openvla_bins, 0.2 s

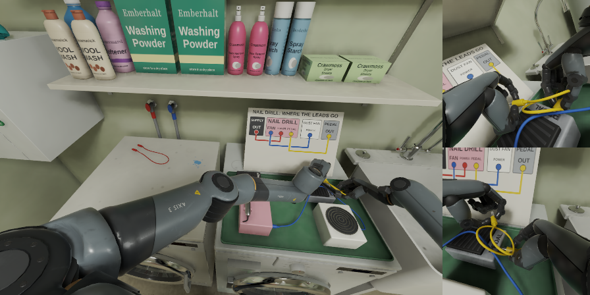R 493 195 690, -54 58 60, 20 -61 77, 0, tips 21 38 123, 25 62 124, 6 44 75, -13 41 67. L 429 126 717, 39 52 76, -53 80 -28, 0, tips 15 -34 105, 25 -57 109, 6 -45 63, -14 -43 56. Base. Camera 630, 0 -75 -66

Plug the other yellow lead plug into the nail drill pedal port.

127 128 128 127 131 129 0 128 128 128 128 128 128 128 128 128 128 128 128 128 128 128 128 128 128 0 128 128 128 128 128 128 128 128 128 128 128 128 128 128 128
